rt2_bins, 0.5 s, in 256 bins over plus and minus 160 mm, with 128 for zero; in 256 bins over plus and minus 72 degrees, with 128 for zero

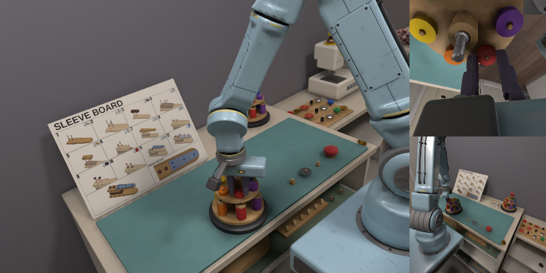R 346 221 128, 0 0 -100, -79 -61 0, 23. Camera -135 595 645, 72 -47 -51, -60 -79 -12

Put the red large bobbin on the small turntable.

0 128 128 127 128 128 128 139
